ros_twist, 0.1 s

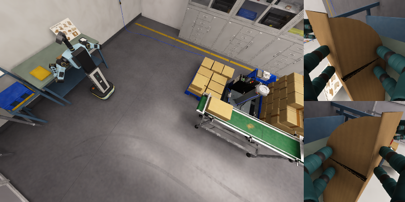R 414 -137 860, 17 85 -50, -22 53 82, 68, tips 19 -40 131, 19 44 131, -19 40 131, -19 -40 131. L 414 129 859, 16 -85 -50, 22 53 -82, 68, tips 19 40 130, 19 -43 131, -19 -40 131, -19 40 131. Base. Camera -1571 559 2295, 18 -38 -91, -86 -51 4

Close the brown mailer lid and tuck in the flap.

right_twist: {linear: {x: 0.000, y: 0.000, z: 0.000}, angular: {x: 0.03, y: 0.02, z: -0.13}}
right_gripper: {position: 0.053}
right_thumb: {thumb_x: 0.000, thumb_y: 0.028, thumb_z: -0.011}
right_index: {index_x: 0.000, index_y: -0.050, index_z: -0.009}
right_middle: {middle_x: 0.000, middle_y: -0.050, middle_z: -0.010}
right_ring: {ring_x: 0.000, ring_y: 0.042, ring_z: -0.006}
left_twist: {linear: {x: 0.000, y: -0.005, z: -0.011}, angular: {x: -0.05, y: -0.05, z: 0.24}}
left_gripper: {position: 0.053}
left_thumb: {thumb_x: 0.000, thumb_y: 0.000, thumb_z: 0.000}
left_index: {index_x: 0.000, index_y: 0.009, index_z: -0.001}
left_middle: {middle_x: 0.000, middle_y: 0.000, middle_z: 0.000}
left_ring: {ring_x: 0.000, ring_y: 0.000, ring_z: 0.000}
cmd_vel: {linear: {x: 0.000, y: 0.000}, angular: {z: 0.00}}
